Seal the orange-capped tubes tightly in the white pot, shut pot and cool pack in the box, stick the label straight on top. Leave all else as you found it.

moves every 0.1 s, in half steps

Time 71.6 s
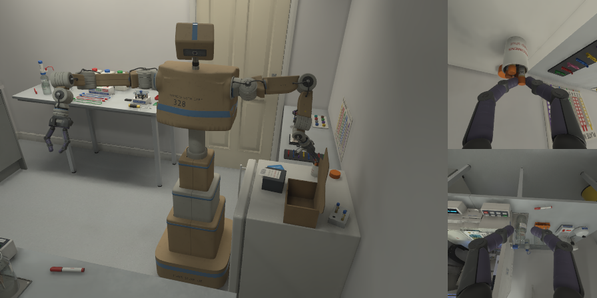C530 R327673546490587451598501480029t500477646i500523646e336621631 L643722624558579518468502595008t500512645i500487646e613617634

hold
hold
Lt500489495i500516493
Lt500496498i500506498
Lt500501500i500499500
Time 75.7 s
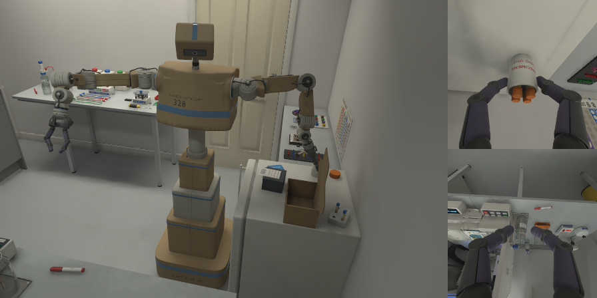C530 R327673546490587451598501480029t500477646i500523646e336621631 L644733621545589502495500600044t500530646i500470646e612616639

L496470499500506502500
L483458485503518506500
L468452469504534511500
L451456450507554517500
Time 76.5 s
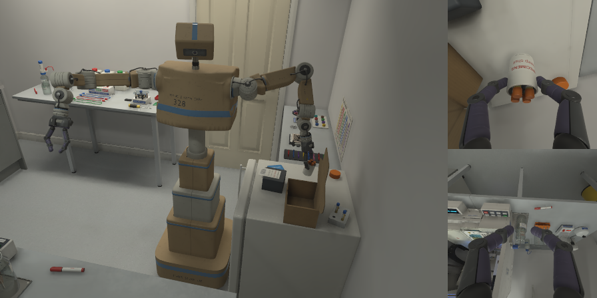C530 R327673546490587451598501480029t500477646i500523646e336621631 L627719603524596487555497583044t500530646i500470646e609606644

L423468430497572519500
L418464437497560519500
L413460444497546519500
L408456451500534520500
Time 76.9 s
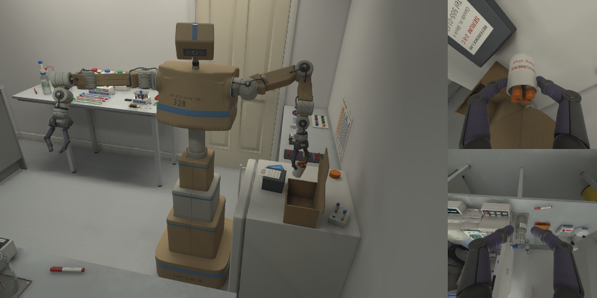C530 R327673546490587451598501480029t500477646i500523646e336621631 L609712589504598479585508552044t500530646i500470646e609604642

L409454455501526520500
L405454456503526520500
L407460457503526518500
L410476453496536513500
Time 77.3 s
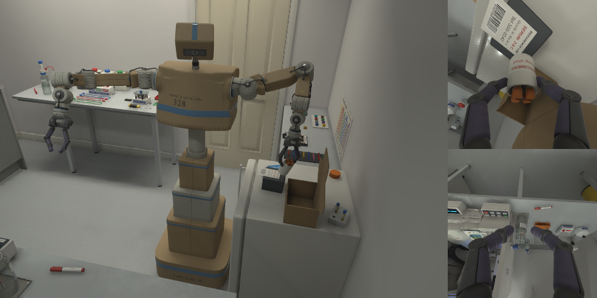C530 R327673546490587451598501480029t500477646i500523646e336621631 L592705581489598482591517537044t500530646i500470646e610605637

L420498449487548506500
L428526446475564498500
L433550445466576492500
L439564444459584487500
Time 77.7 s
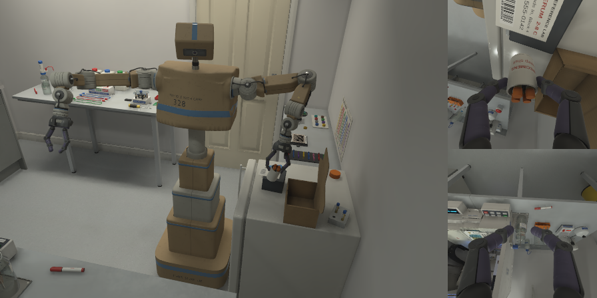C530 R327673546490587451598501480029t500477646i500523646e336621631 L574708569478595476598520491044t500530646i500470646e612613627

L441570441457586485500
L445566439459582485500
L446562434463574486500
L448546426476554490500
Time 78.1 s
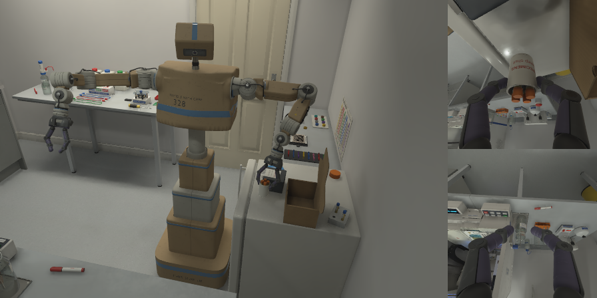C530 R327673546490587451598501480029t500477646i500523646e336621631 L561722556470589466577501436044t500530646i500470646e611627616

L453534419489532494500
L462526423500512498500
L471526438506500501500
L483522462506496501500
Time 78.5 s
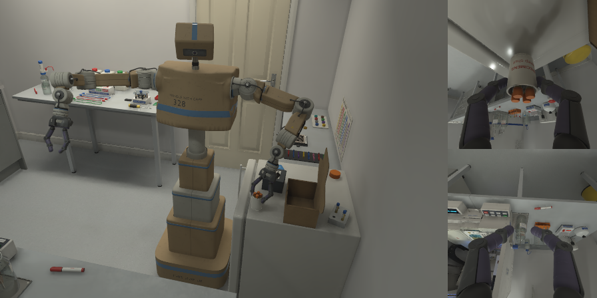C530 R327673545490587451598501480029t500477646i500523646e336621631 L553729540466589468567499426044t500530646i500470646e605641603

L493518483
L499510496
L500506500
L500500502
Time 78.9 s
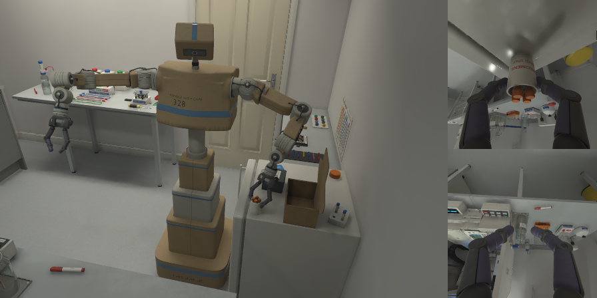C530 R327673546490587451598501480029t500477646i500523646e336621631 L552732538467589469568500427044t500530646i500470646e603644600

hold
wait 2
Lt500483495i500525492
Lt500494499i500509499
Lt500501500i500499500
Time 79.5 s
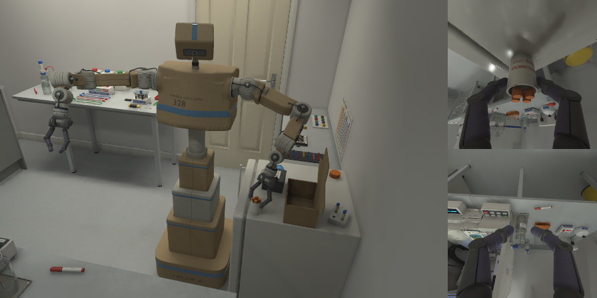C530 R327673546490587451598500480029t500477646i500523646e336621631 L552733538467589469568500427045t500531646i500469647e603644600

Lt500503500i500497500
Lt500505500i500496500
Lt500517500i500484500
L500498502t500515500i500486500
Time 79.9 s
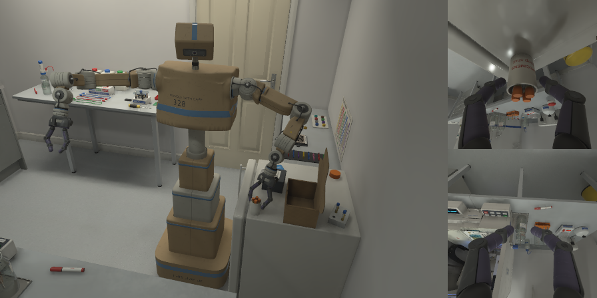C530 R327673546490587451598500480029t500477646i500523646e336621631 L552732538467589469568500427067t500543646i500459647e603644600

Lt500510500
hold
Li500499500
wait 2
L501494504
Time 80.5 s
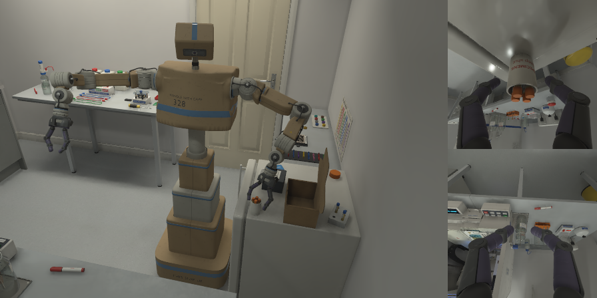C530 R327673546490587451598500480029t500477646i500523646e336621631 L552733538467589469568500427079t500548646i500453647e603644600

L503480506
L508464511
L517448527498504500500
L523438549494508503500
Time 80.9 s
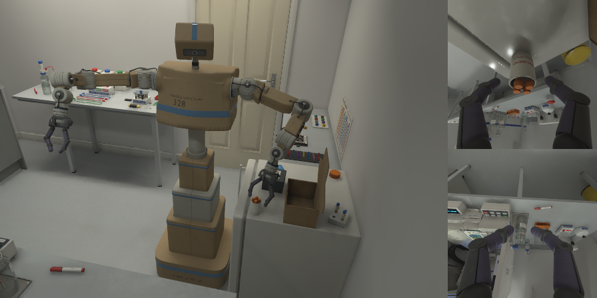C530 R327673545490587451598500480029t500477646i500523646e336621631 L554727540467589468567499426079t500548646i500453647e605640603

L529442574490512504500
L534452591487514504500
L538464601489518504500e523416583
L542472600490518504500e510424578
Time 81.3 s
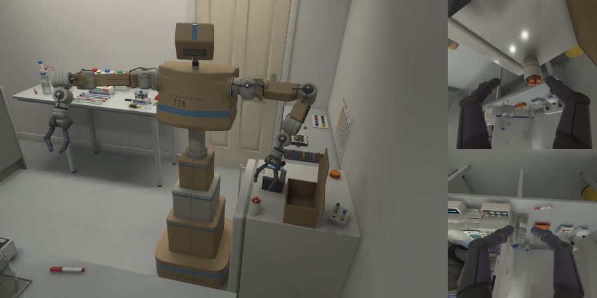C530 R327673546490587451598500480029t500477646i500523646e336621631 L559717554463586465562495421079t500548646i500453647e612623619

L548482597496518503500
L556490598504516497500
L561498595509514492500
L565504594512514490500
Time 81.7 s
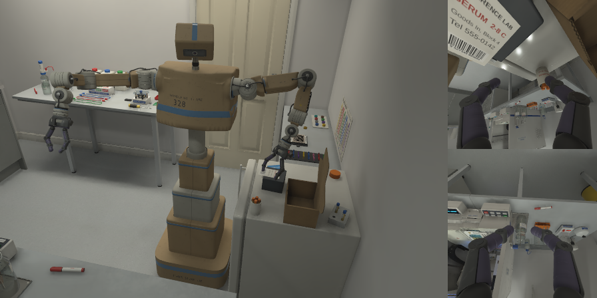C530 R327673546490587451598500480029t500477646i500523646e336622631 L570714574459586469552494415079t500548646i500453647e611609631

L567506592514514489500
L567506592514514489500
L570506587512514488500
L575506582512514486500
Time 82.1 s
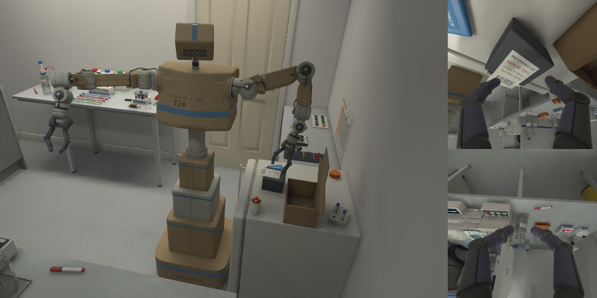C530 R327673546490587451598500480029t500477646i500523646e336622631 L586716595465592482542498409079t500548646i500453647e609602635

L582504571509516480500e494482511
L588504560504518477500
L595504554501520473500
L596504552503518473500
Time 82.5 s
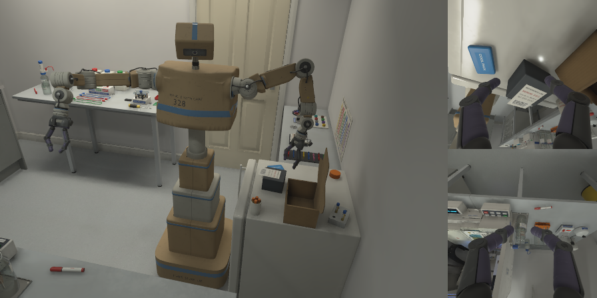C530 R327673546490587451598500480029t500477646i500523646e336621631 L604718608477597489530496405079t500548646i500453647e608598637

L599506545505514471500
L600512537505510471500
L604518526509504468500
L607522518511498468500
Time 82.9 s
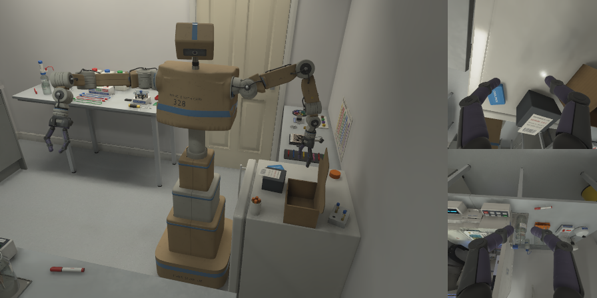C530 R327673546490587451598500480029t500477646i500523646e336621631 L623720615494600493522495403079t500548646i500453647e608599635

L606524512513494467500
L608526512512492465500
L607526510512490465500
L605526510512490465500
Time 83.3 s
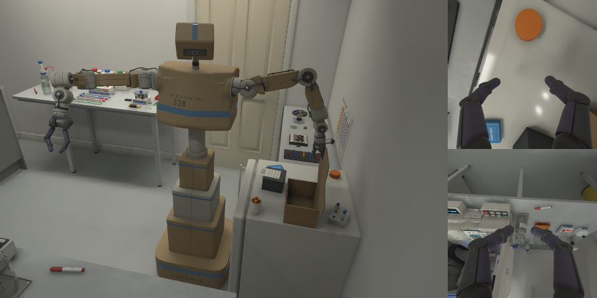C530 R327673546490587451598500480029t500477646i500523646e336621631 L648726618519598503526498403079t500548646i500453647e611608629

L599526507513492467500
L591524508511492470500
L566516505508494478500
L541508505505496485500
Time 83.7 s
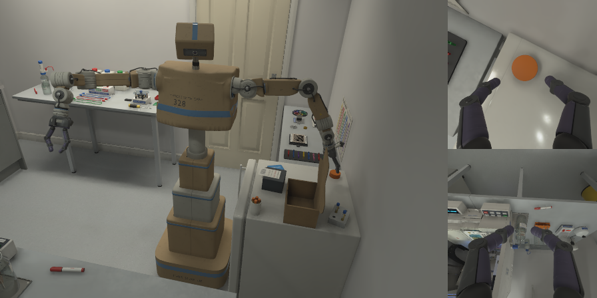C530 R327673545490587451598501480029t500477646i500523646e336621631 L667731619537592512530500405079t500548646i500453647e612619623

L519504503
hold
L500498502500500498500
hold
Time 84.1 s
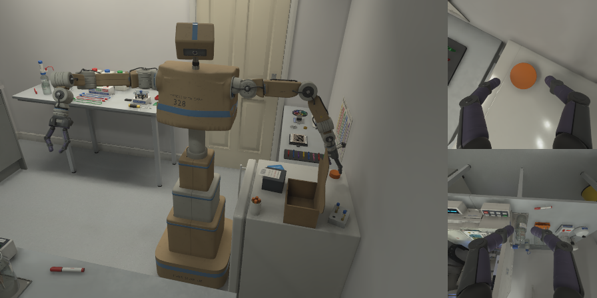C530 R327673546490587451598501480029t500477646i500523646e336621631 L670731619540591513531500405079t500548646i500453647e612621622

hold
L500504502t500495500i500505500
L503512504
L507526505i500505500
